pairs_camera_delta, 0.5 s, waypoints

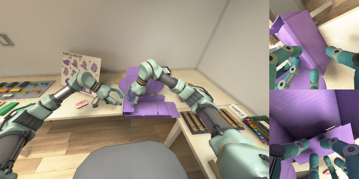R -15 71 577, -34 73 60, -76 16 -63, 24, tips 0 -19 147, 18 10 147, -18 10 147. L -103 77 580, 69 54 47, -72 53 44, 49, tips 0 32 147, 28 -16 147, -29 -16 147. Base. Head -7 40. Camera 514, 0 -76 -65

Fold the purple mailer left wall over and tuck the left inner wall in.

R: position x=+8 y=+11 z=+8 rotation rx=-10.3 ry=+10.1 rz=+19.7 grip=-2 thumb thumb_x=+0 thumb_y=+30 thumb_z=-19 index index_x=-35 index_y=-20 index_z=-27 middle middle_x=+35 middle_y=-20 middle_z=-28 | L: position x=+32 y=+6 z=+5 rotation rx=+0.4 ry=+14.6 rz=-17.0 grip=-1 thumb thumb_x=+0 thumb_y=-1 thumb_z=+0 index index_x=+0 index_y=+0 index_z=+0 middle middle_x=+0 middle_y=+0 middle_z=+0 | base forward=+0 left=+0 turn_left=+0.0
